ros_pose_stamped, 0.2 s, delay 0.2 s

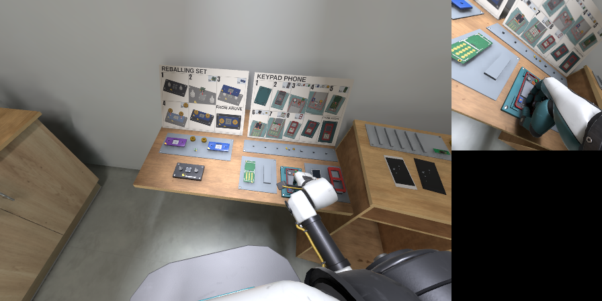R 350 -354 12, 0 0 -100, 92 -40 0, 2, tips 17 34 107, 18 60 108, 6 43 74, -10 41 66, -22 39 59. Base. Camera 64 -20 701, 61 -12 -78, -20 -98 0
pose: {position: {x: 0.3503, y: -0.3544, z: 0.0121}, orientation: {x: -0.836, y: -0.548, z: -0.002, w: 0.001}}
gripper: {position: 0.0023}
thumb: {thumb_x: 0.0173, thumb_y: 0.0341, thumb_z: 0.1065}
index: {index_x: 0.0181, index_y: 0.0599, index_z: 0.1081}
middle: {middle_x: 0.0061, middle_y: 0.0430, middle_z: 0.0738}
ring: {ring_x: -0.0101, ring_y: 0.0406, ring_z: 0.0656}
little: {little_x: -0.0217, little_y: 0.0389, little_z: 0.0594}
base: {forward: 0.0000, left: 0.0000, turn_left: 0.000}

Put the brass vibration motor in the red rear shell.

pose: {position: {x: 0.3705, y: -0.3636, z: 0.0305}, orientation: {x: -0.835, y: -0.550, z: -0.002, w: 0.001}}
gripper: {position: 0.0065}
thumb: {thumb_x: 0.0173, thumb_y: 0.0311, thumb_z: 0.1065}
index: {index_x: 0.0181, index_y: 0.0629, index_z: 0.1081}
middle: {middle_x: 0.0061, middle_y: 0.0432, middle_z: 0.0741}
ring: {ring_x: -0.0102, ring_y: 0.0406, ring_z: 0.0654}
little: {little_x: -0.0212, little_y: 0.0391, little_z: 0.0589}
